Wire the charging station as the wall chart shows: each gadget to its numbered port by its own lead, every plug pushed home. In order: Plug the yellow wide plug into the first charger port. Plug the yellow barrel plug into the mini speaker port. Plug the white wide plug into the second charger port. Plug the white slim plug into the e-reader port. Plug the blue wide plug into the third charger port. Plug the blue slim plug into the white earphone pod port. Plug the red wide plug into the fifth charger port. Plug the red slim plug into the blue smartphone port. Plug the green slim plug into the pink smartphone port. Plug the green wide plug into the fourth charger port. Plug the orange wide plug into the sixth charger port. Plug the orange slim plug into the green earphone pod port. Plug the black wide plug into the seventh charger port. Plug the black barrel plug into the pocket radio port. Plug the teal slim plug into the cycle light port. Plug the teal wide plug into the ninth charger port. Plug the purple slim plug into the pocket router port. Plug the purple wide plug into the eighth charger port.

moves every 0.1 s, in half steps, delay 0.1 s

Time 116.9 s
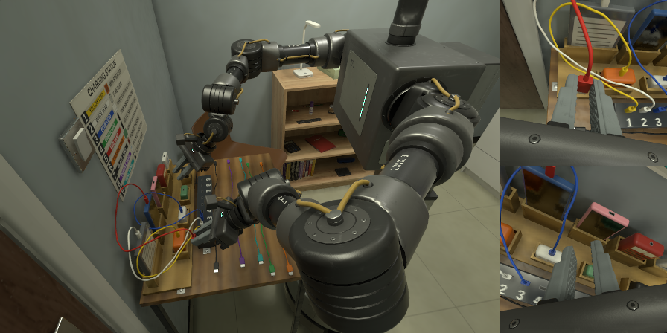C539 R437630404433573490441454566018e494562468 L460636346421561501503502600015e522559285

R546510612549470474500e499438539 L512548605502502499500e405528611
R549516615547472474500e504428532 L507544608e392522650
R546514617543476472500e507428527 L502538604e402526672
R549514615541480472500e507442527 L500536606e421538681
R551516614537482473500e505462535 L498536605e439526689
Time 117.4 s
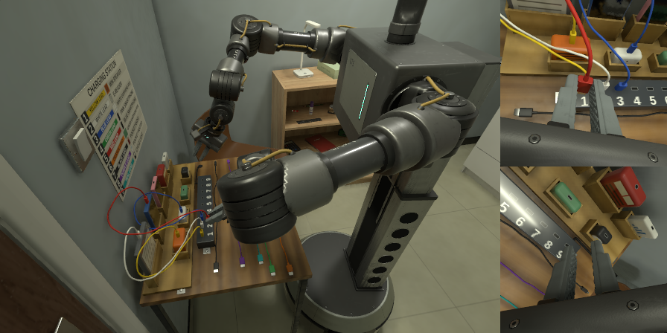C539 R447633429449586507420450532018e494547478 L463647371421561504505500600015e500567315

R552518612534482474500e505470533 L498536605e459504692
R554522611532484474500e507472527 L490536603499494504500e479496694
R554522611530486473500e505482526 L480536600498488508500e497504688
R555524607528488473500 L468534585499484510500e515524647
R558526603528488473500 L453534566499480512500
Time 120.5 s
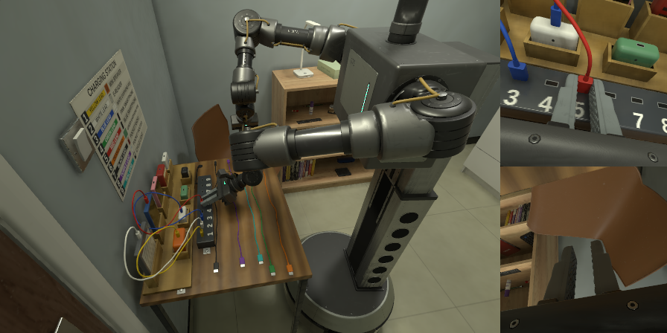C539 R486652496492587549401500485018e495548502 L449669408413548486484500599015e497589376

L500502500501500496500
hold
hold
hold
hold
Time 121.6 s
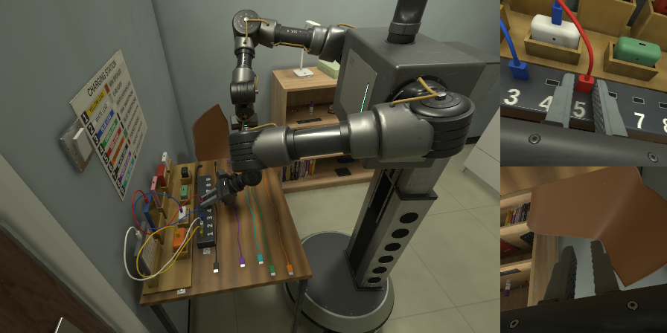C539 R486652496492587549401500485018e495547502 L449669408414550487484500599022e496589375

L526480505499518487500
L545466504500524484500
L560454502499526481500
L561456488486526475500
L555468467467528470500e486418484
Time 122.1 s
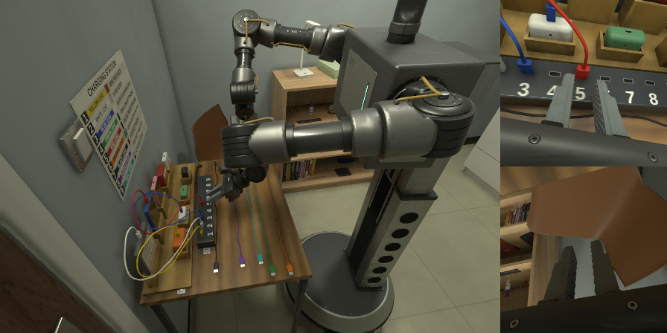C539 R486652496492587549401500485018e495547502 L455664409418557497497501600022e493579368

L546480446455528469500e492410498
L542486437449526467500
L543488433449526465500e500438485
L546488432452528462500e502430492
L549488428455530460500e504436487
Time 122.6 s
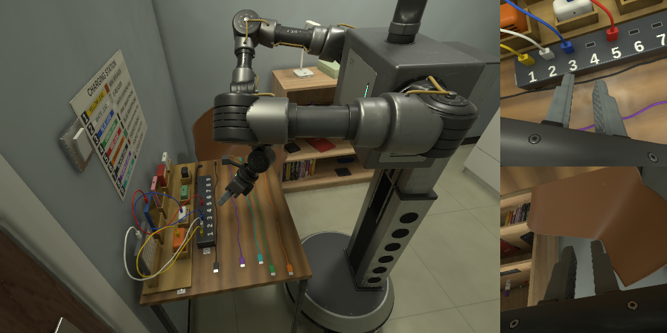C539 R486652496493587549401500485018e495547502 L470657396437577491528533590022e491561365

L553488428455530459500
L555488428458530457500
L558490427460532456500
R501504488 L560492425463532452500
R504510472 L563496422466532451500
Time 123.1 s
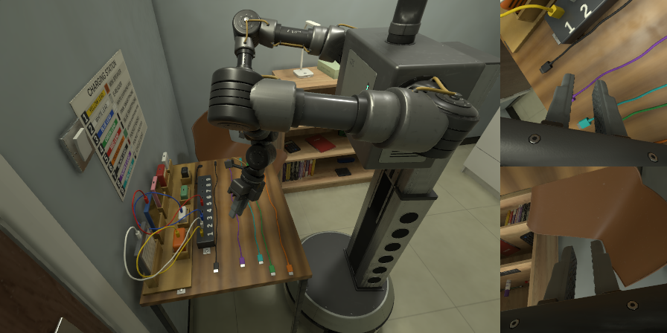C539 R486652496492587549401500485018e495548502 L483654378463589474565545561022e492549359

R508516448e491508443 L565500423470532450500
R511522430e491504419 L568506421473532447500
R512528418e493518407 L571516418476532446500
R512538418 L575528415480530445500
R509552436 L562546432486524454500
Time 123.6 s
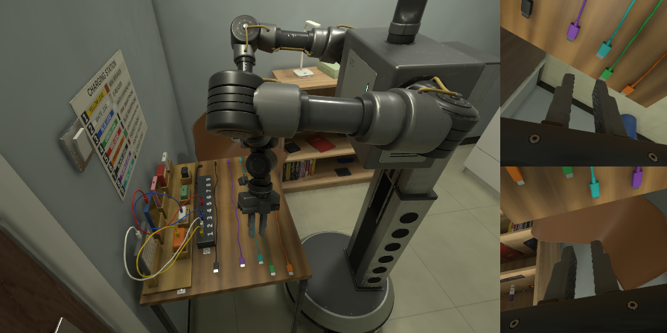C539 R488657482492587549401500485018e493550487 L500655358493590457594521528022e492548350

R505566466 L538570461491514473500
R503566488 L517576482496506486500e495568505
R500552500 L505564495
R500530500 L500540500
R500512500
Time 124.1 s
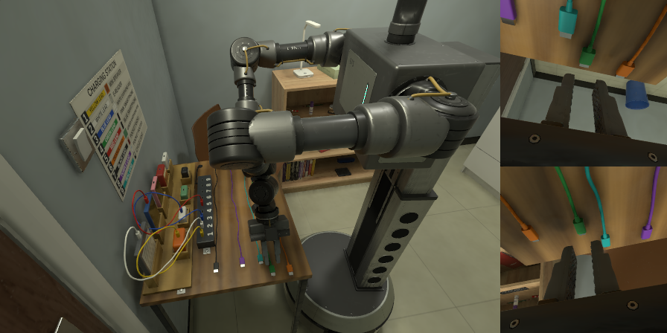C539 R489672473493587549401500485018e493564477 L509671348508586450599499516022e491563347

hold
hold
L499500502
hold
hold
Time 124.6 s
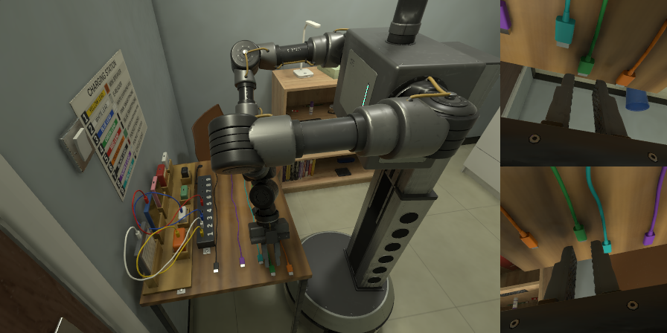C539 R489673473492587549401500485018e493566476 L509673348508586450599500516022e491565347

L501500502
hold
hold
R500502500 L500502500
R500512500 L498514499
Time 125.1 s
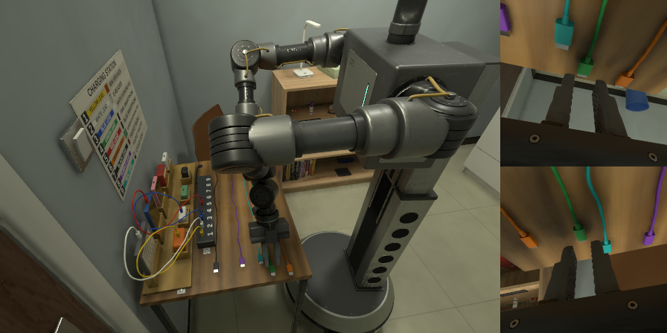C539 R489673473492587549401500485018e493566476 L509673348508587450599500516022e491566348

R501524498500498500500 L499524498
R502528499 L501528498
R500524500 L500524500
R500518500 L499518502
R500510500 L499510502
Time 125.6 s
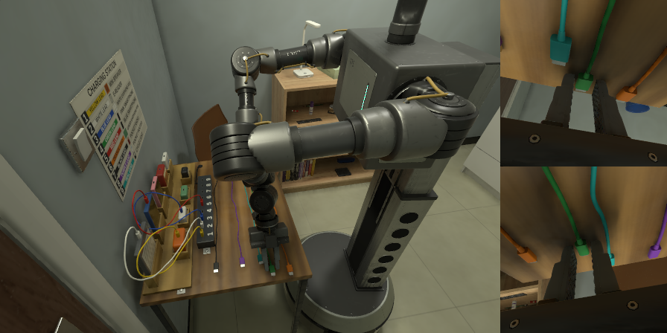C539 R489679473492587549401500484018e493570476 L509679348508586450599500516022e491570348

R500504500
hold
hold
R500504500500500500482 L500504500502500501478
hold
hold
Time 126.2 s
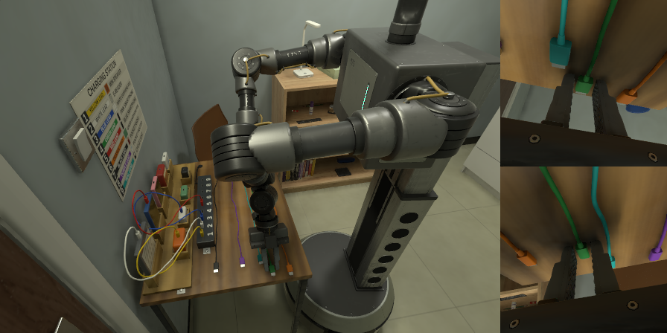C539 R490679473492587549401500484016e493571475 L509679348508586450599500516022e491571348

hold
hold
hold
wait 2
R500478500 L498482499
R498450499 L498456499
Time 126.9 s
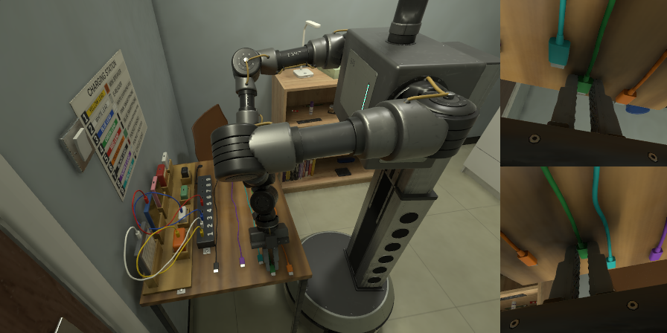C539 R490679473492587549401500484011e493571475 L509679348508587451599500516015e491571348

R496416499 L498424499
R495396496498504501500 L498404499500498500500
R478392483490510507500e505400528 L485398496504494507500e510402472
R457402469479518515500e509406536 L465402490510486515500e521394448
R434416455471526521500 L442412486518478524500
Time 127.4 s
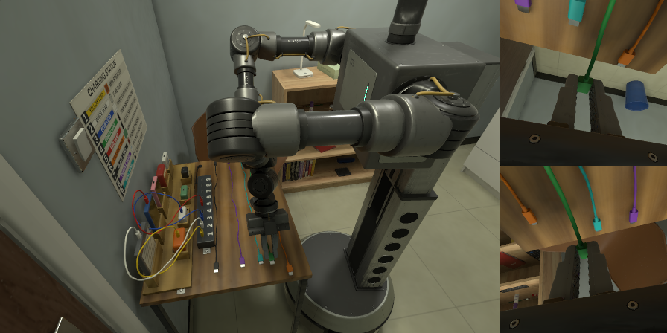C539 R487659472491588546401497487011e493553480 L508660348506588452598502517015e492554343

R418432444464532525500 L424426483523472529500
R409438439461536529500 L412432480525468536500
R407438439458536530500 L410434479527466539500
R407438439458536532500 L408434481529468539500e556476395
R409438439458536532500 L408434481529468539500e556488403
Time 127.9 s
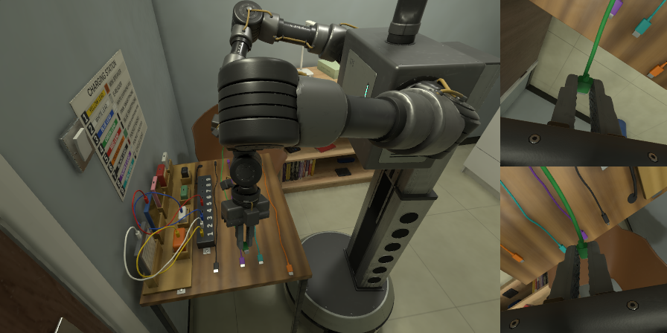C539 R467640458480596521405476519011e496539491 L488640343491595471587522544015e503533320

R406438436458536532500 L407434476529466539500
R406442436458536532500 L409434477527466539500
R406450434458538532500 L410434481528466541500
R411460432455538533500 L412438488528466541500e536518444
R419472426455538533500 L426452498528466541500e525528455
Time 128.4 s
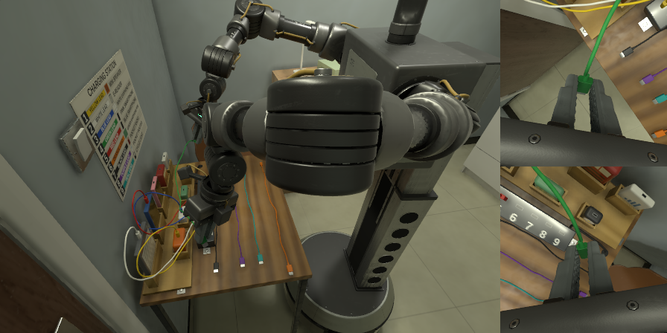C539 R443624441457590497427467559011e496537495 L464623338464592488559533573015e516531300

R424482423455538533500 L442466509528466541500
R429496420457538534500 L456480523530464542500
R433506421457538534500 L469490537530466542500
R435512420455538533500 L479500544529466539500
R440516423458536532500e495570430 L486504544525470536500
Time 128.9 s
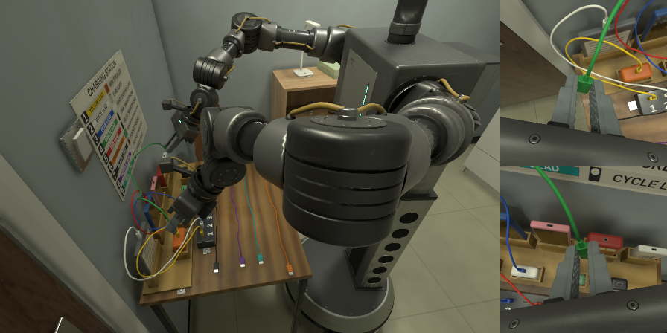C539 R423620421430570485461480590011e493549486 L450614341435576494521525594015e518537294

R453534437465530528500e498570431 L492504537521476529500
R469550456478520521500 L495504526515482521500
R486558477489510511500 L498502514507490512500
R498550493
R502532499499500502500 L501498502500500500500
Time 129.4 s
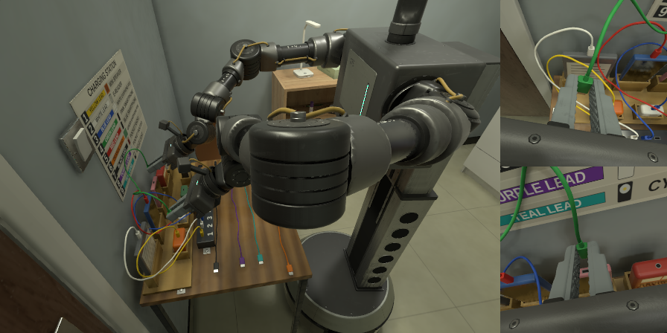C539 R412629408415551487485500599011e493565472 L447615349421560491497511599015e511541302

R504514499
hold
hold
hold
R500500500 L500500500
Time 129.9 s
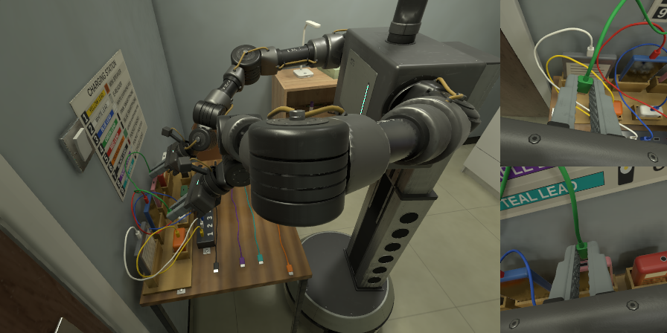C539 R412633408414550487485500599011e494568471 L448615349421560491497511599015e511541302

R501502498
R501506496
R502508494
R502510494
R501510496
R501512498
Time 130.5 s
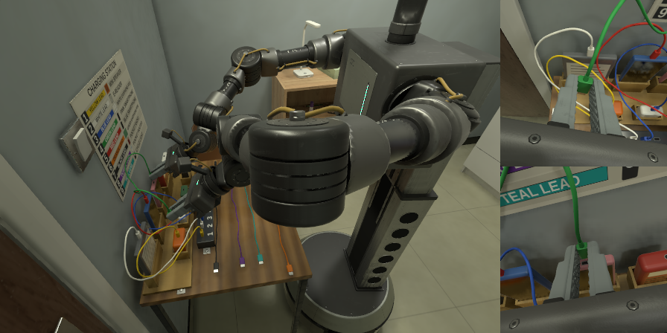C539 R412634407414550487485500599011e494569470 L447615349421560491497511599015e511541302

R501510498
R501510498
R502512501
R502514501
R502518501
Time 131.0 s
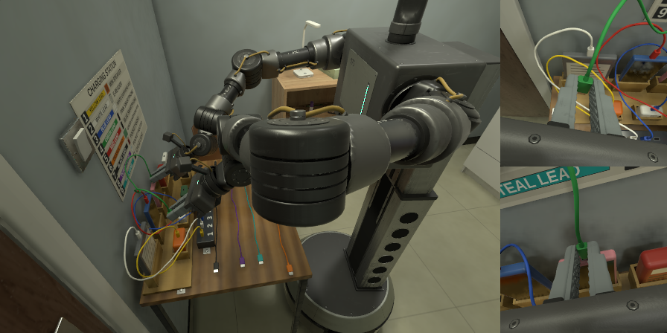C539 R412636406414549487485500599011e494571469 L448615349421560491497511599015e511541302

R500522500
R498524499
R500528500
R500526500
R502530501
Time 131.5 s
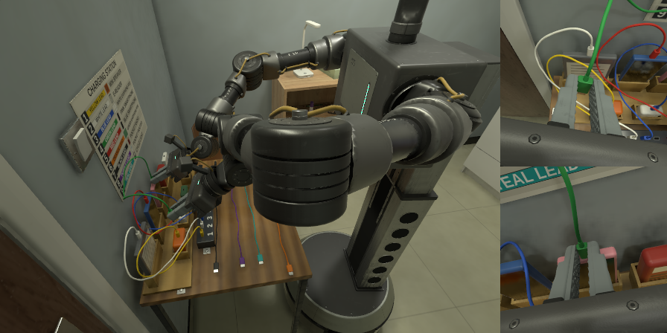C539 R413638406413548487485500599011e494573469 L448615349421560491497511599015e511541302

R498504499501500496500
hold
R494504500
hold
hold
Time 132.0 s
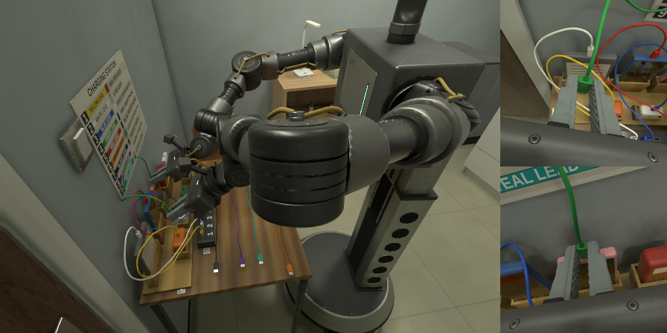C539 R412638406413548487485500599011e494572469 L447615349421560491498511599015e511541302

hold
hold
R498502499
hold
hold
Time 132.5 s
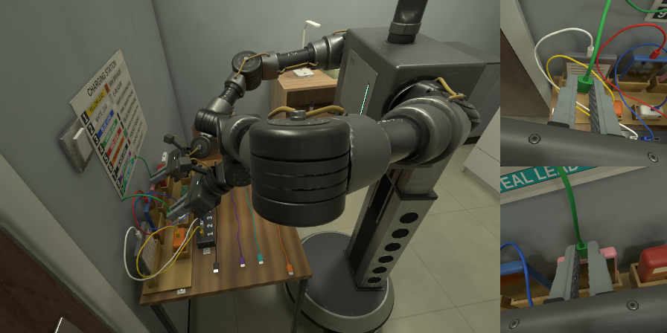C539 R412638406414548487485500599011e494572469 L448615349421560491497511599015e511541302

hold
hold
R500500500
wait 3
R500500500500500500510
R500500500500500500507
hold
hold
R508494502501500498500
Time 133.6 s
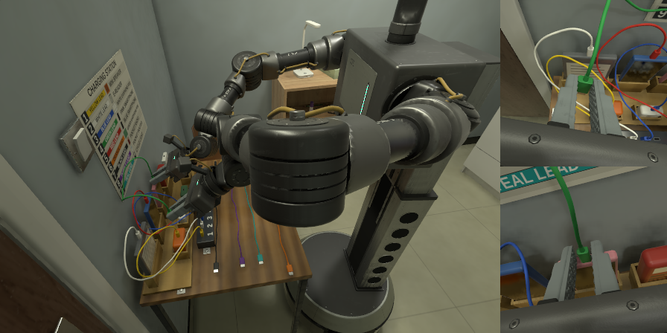C539 R412638406414549487485500599018e494572469 L447615349421560491498511599015e511541302

R526480505
R547470511505496495500
R563470522518486488500
R570478532532476482500 L505508504
R572490539543470479500 L516526511504502499500
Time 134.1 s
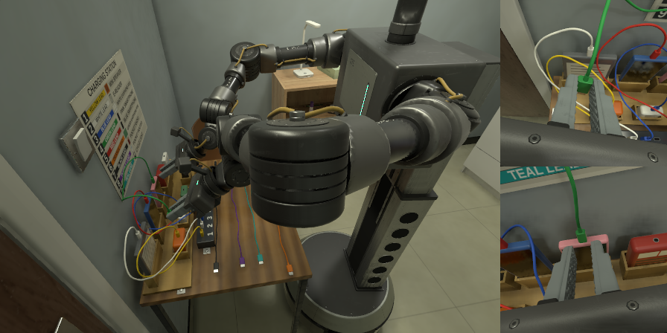C539 R422633409418555486478493597018e493567475 L447615349421560491497511599015e511541302

R571500545549466474500 L527550522508504500500
R571504551549466472500 L541574532510508501500
R574506562552464471500 L548588543512508501500
R578508571550466470500e505444518 L547590555511508499500e477574514
R581508583550466468500 L540586571509506498500e464568548
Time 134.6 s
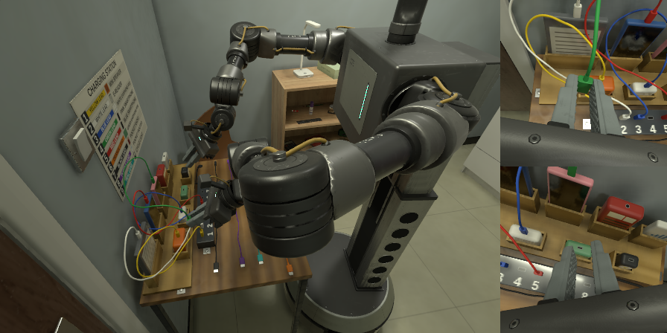C539 R441633422436576491446463576018e493553482 L456632357421561500502503600015e509553301

R585510590549466466500 L532576586504504499500e443562594
R587512597547466465500 L524570594e434564631
R587514599545468467500 L516564600e440568656
R584516600542472468500e512458510 L508560600499496502500e453558678
R584518600543472466500e509462505 L495556600500492506500e466538698
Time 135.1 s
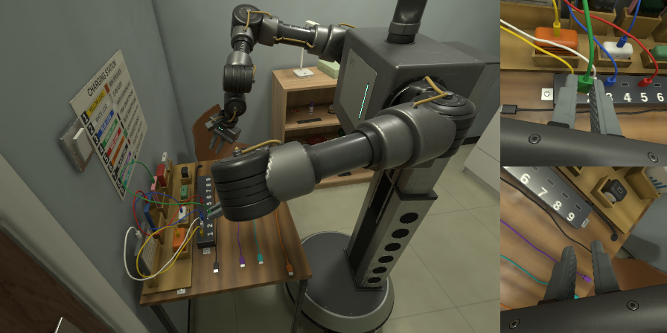C539 R463636445459591510418458539018e495542489 L463651380421561504505500600015e496570326

R585520598540474468500e506478508 L478548594499486510500e485518701
R585526598536476467500 L458540577498480514500e504516673
R582530600534476468500 L446532553498476514500e513526618
R581534595532476467500e498510506 L444522522498478514500e512528561
R581536589529478469500e498508491 L455514496499484510500
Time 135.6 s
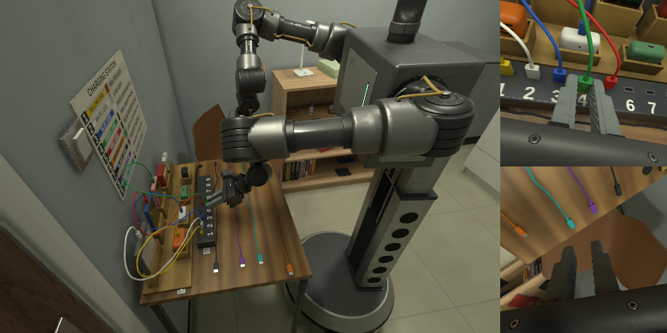C539 R482641468478593531404474509018e496538492 L456662399416554493492500600015e493578369

R579538580527478470500e495518488 L476506489
R571538572524482473500 L491500493
R557532557516486480500
R537522539510490486500
R517510519
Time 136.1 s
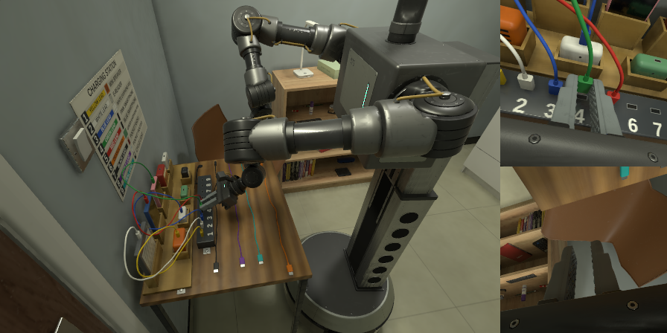C539 R501651488492587548401498487018e494543491 L450664399415550487485500599015e494581372

hold
hold
hold
hold
hold
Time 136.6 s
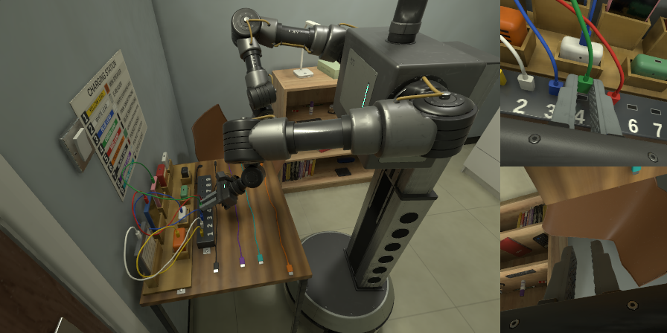C539 R502652490493587549401500486018e494545491 L450664399415550487485500599015e494580372

L499504502
L499508504
L500512506
L501512504
L501512502
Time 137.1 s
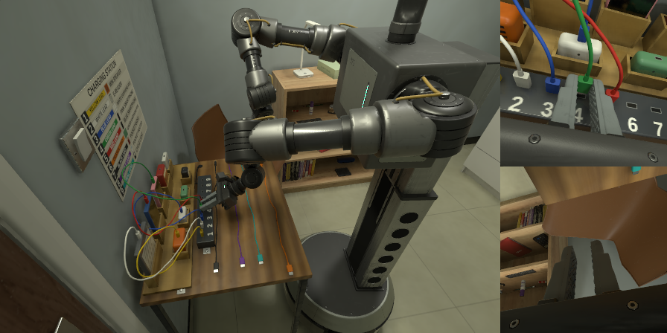C539 R502652490493587549401500486018e494545491 L450665400415550487485500599015e494581373

L499512502
L500510500
L500512500e504516493
L500514500e502522484
L500518500e504522485
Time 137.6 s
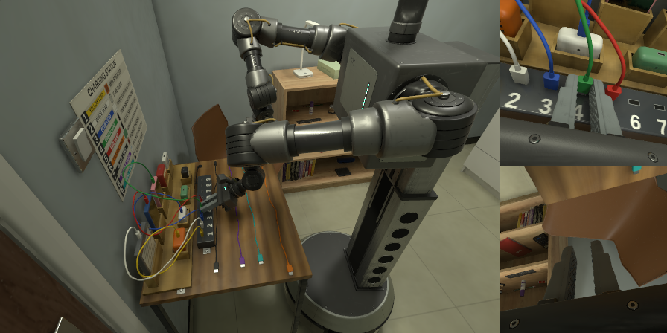C539 R503652490493587549401500486018e494545491 L450667400414549487485500599015e495584373

L500520500501500498500e503518488
L500524500e503518488
L500522500e501516488
L500502500501500498500e497492503
Le496486507
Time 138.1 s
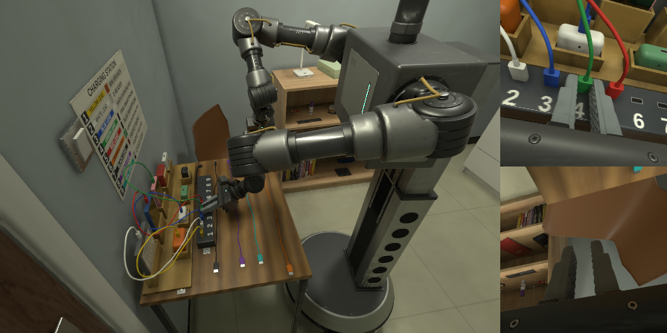C539 R503652490493587549401500486018e494545491 L450669400413548487485500599015e495589370

hold
L500502500501500498500
hold
hold
L500502500501500498510
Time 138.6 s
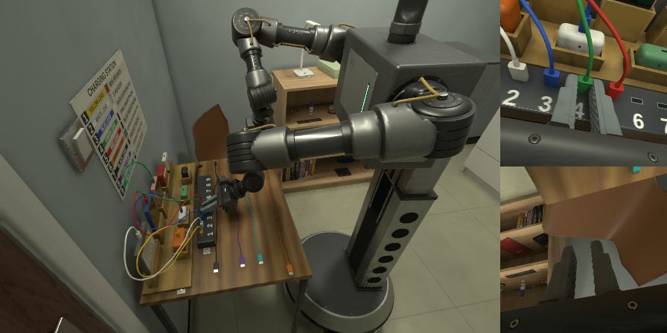C539 R502652490493587549401500486018e494545491 L450669400414549487485500599015e495587371

L500502500501500498507
hold
hold
L506496502501504496500
L520484503501514490500
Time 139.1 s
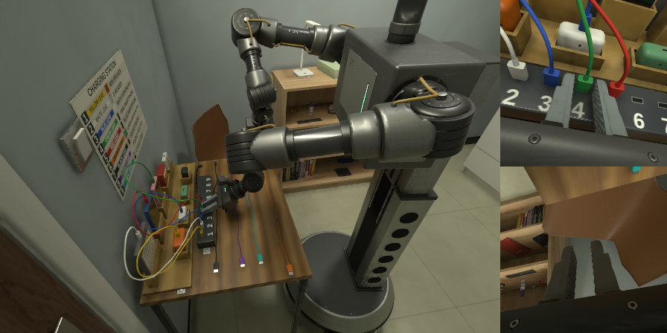C539 R502652490493587549401500486018e494545491 L450669400414550487485500599022e495587371

L538470504500524485500
L557456505499528483500
L565454497491526479500
L564464478475526472500
L561476459460526466500e497434482
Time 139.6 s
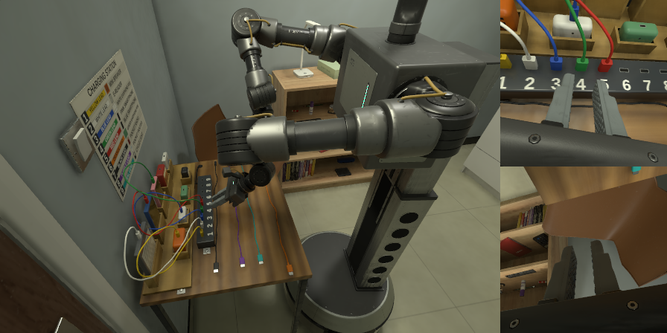C539 R502652490493587549401500486018e494545491 L461661401421561501503503600022e492574363

L558484450454526464500e499426496
L557486443452528464500e501420504
L560486442452530462500e502432499
L565486439453530460500
L567488438455530459500
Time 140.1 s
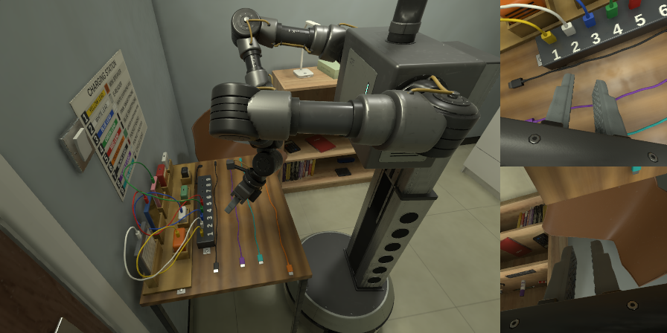C539 R502652490493587549401500486018e494545491 L478656386444582489537537585022e491556361

L569490438460532458500
L572490437462532456500
L574492435465532455500
L576496436465534453500
R502504492 L579500433468536450500e502494484
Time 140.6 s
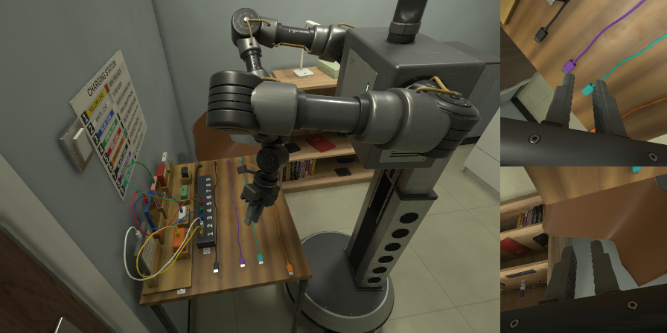C539 R502652490493587549401500486018e494545491 L496654370472592471573540555022e492549355

R505512474 L579506433472534451500e499504481
R507522452 L582512429475534449500
R509536432 L584524428477534448500
R510552428 L576540434480530453500
R508568448 L552562456488520468500
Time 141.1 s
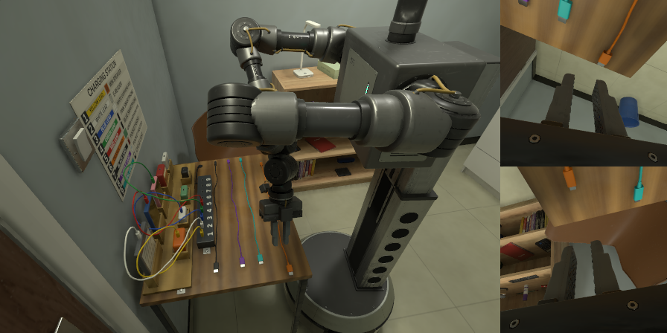C539 R504658479493587549401500486018e493550482 L517657353500589454597510521022e491553350

R505574474 L529574477494510484500
R502564492 L510568493498504493500
R501544498 L502548501
R500520500 L500524500
hold
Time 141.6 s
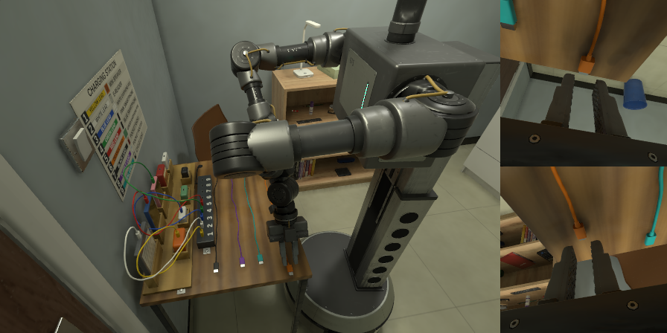C539 R505673474494587549401500486018e493565474 L522673348507587450599500514022e491570349

hold
hold
R499514502 L499512502
R500526500500498500500 L498524501
R500528500 L498528499e502520509
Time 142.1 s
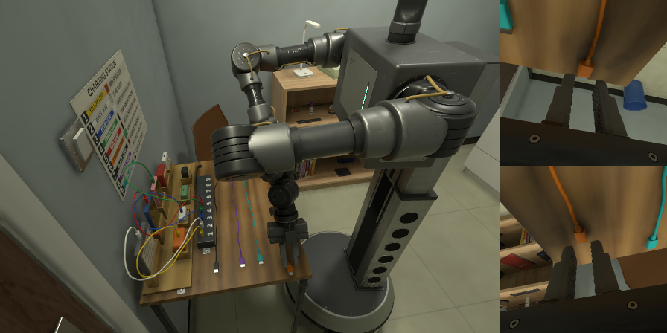C539 R505675474493587549401500486018e493567474 L523675348507587451599500514022e491572349

R501524498 L500524500
R502516501 L502516501
R502510501 L502510501
hold
hold
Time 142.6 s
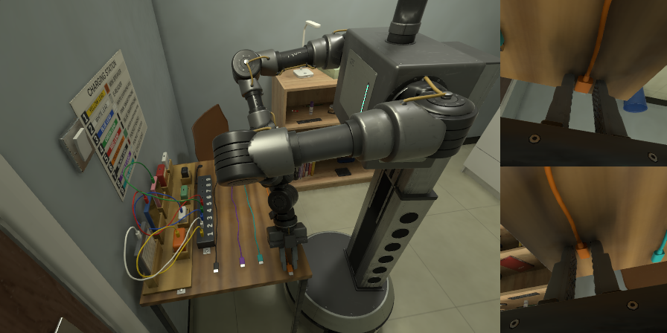C539 R505679474493587549401500485018e494572473 L522679348507587451599500514022e492576350

hold
R500504500500500500482 L500504500500500500478
hold
hold
hold
hold
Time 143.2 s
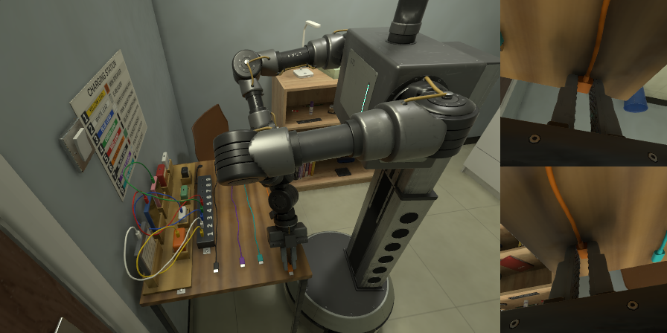C539 R505679474493587549401500485011e494572473 L522679348507587450599500514015e492576350

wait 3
R500480500 L498478499
R498452499e497452503 L498450499
R496418499e496420507 L498418499
R494398498498502501500e500404515 L494400498501498502500
R475396491492508506500 L475394499506490510500
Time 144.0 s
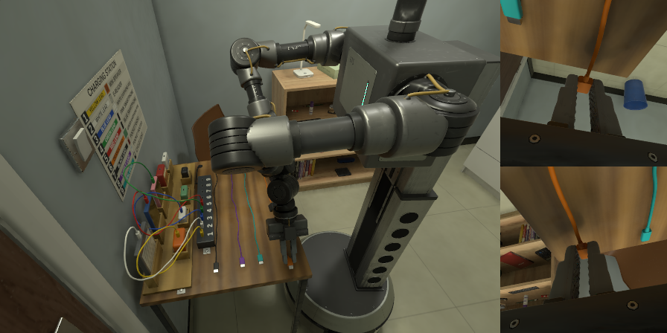C539 R504668473492587549401499485011e493563473 L522667348507587451599500514015e491567349

R451402482484516512500 L449398498512484516500
R425420473474524518500 L422414497518476524500
R410438467469528522500 L407432497522472531500
R398446463466530526500 L395438498525470536500e545426407
R396448463466530526500 L393440497525470536500e547440413
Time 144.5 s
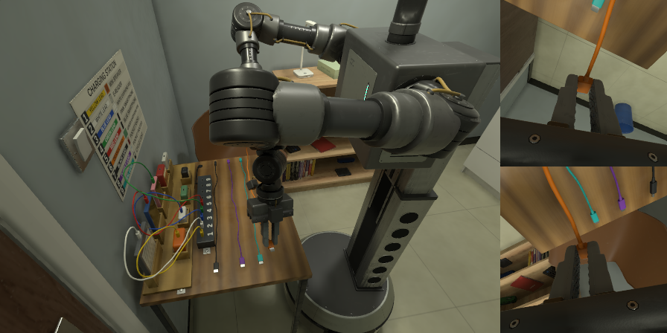C539 R488646467487594533401484505011e495541487 L505645348496593464593516533015e496540332

R394448462463530527500 L393438497528470535500e549452420
R394446462463530527500 L393438497527470537500
R394446462465530528500 L391438497527468537500
R396448463465530528500 L393440497525468536500
R395450460463532529500e506498524 L391438497525468536500e527510447
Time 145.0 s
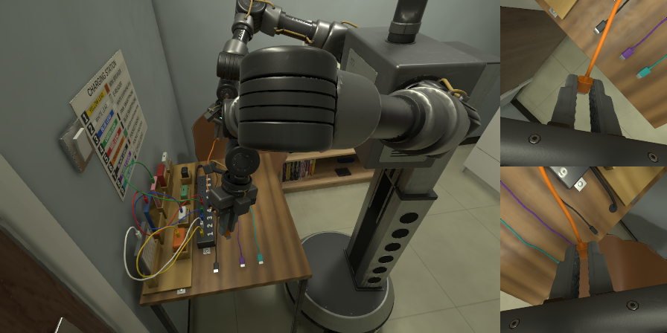C539 R463634458472596511411470535011e498534499 L479630347476595482574530560015e508529312

R395454458461534529500 L394438500527468539500e523516455
R405470453460534531500 L402446510528466541500e511514474
R421492447458536532500 L416458524529464543500e500510492
R439518442457538534500 L436474542531462544500e487514511
R455540438457538534500 L455488558531464544500e473518530
